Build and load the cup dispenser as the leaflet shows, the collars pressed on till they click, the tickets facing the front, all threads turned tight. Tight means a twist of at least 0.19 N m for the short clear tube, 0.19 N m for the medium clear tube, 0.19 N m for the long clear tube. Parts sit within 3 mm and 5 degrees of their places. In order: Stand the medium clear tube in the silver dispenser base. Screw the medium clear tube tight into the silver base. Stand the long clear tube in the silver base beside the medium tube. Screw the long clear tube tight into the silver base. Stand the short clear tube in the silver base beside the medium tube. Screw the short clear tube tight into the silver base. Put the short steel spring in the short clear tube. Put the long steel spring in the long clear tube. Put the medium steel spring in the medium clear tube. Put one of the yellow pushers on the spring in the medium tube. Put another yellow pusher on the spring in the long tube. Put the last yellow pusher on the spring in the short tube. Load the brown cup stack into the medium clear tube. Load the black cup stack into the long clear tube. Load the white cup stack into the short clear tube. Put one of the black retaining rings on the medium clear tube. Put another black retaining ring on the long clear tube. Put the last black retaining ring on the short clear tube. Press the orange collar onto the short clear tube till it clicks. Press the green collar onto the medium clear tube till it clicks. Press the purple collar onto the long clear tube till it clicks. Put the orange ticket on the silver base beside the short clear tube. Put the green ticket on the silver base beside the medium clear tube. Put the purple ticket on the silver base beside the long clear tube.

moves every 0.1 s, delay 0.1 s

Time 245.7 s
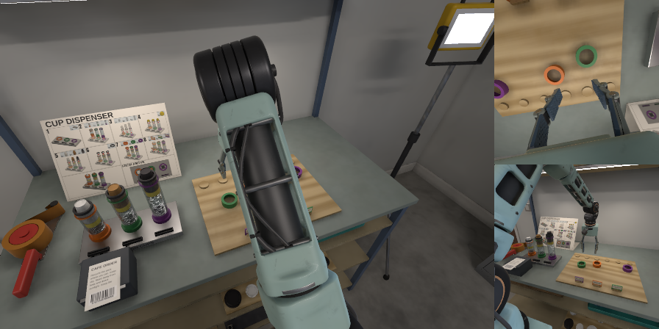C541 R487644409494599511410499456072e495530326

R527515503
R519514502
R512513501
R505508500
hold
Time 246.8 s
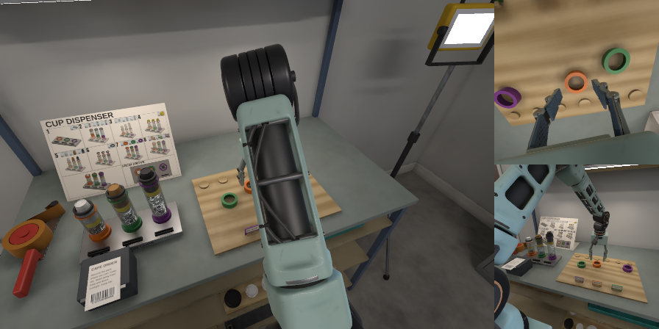C541 R499656411494599512410500456072e499534332

R500517500
R500514500
R500511501
R500505501
R500502500
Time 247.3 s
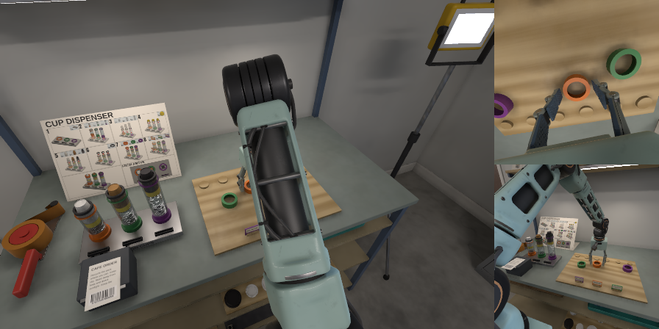C541 R499662411494599512410500456072e499537334

hold
R500500499500500500472
hold
R500500500
hold
hold
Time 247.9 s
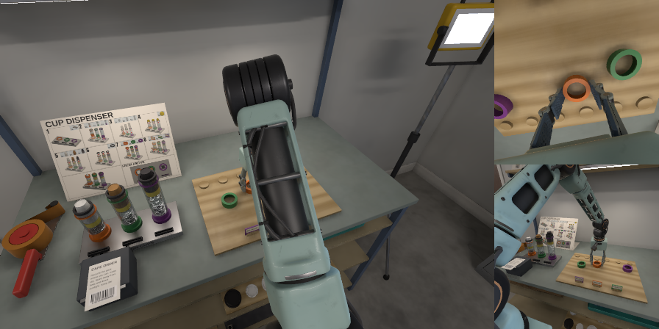C541 R499662411494599512410500456058e499537334

hold
hold
hold
R499491499
R496481496
R489476489
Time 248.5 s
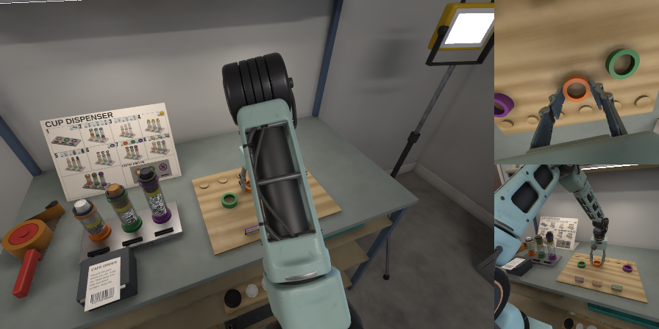C541 R498658410494599512410499457058e499535332

R482475482
R474475475
R468477470
R464480466e482479468
R463482465
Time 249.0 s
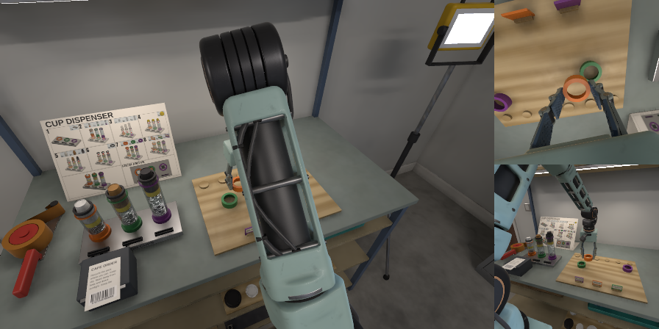C541 R483646396494599513410500456058e492523317

R462484464
R463485465
R462486465
R460486465
R460485467500500500500
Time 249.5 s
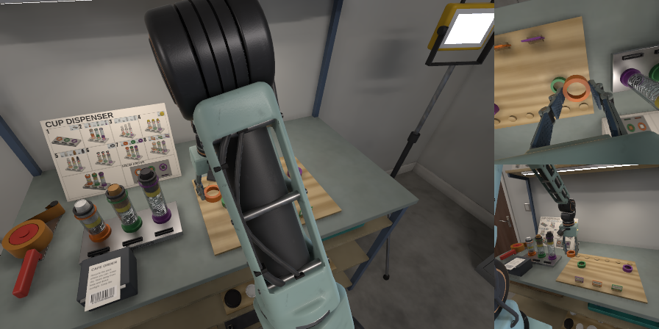C541 R462637376494599513410500456058e487515301

R459485469
R458486471
R457486472
R456485474
R454484475
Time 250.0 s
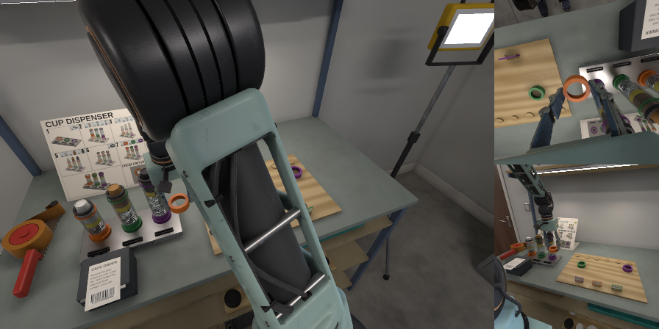C541 R439629360494599513410500457058e483512289

R454485477
R453486479
R452485481e481507490
R450485482
R450487486
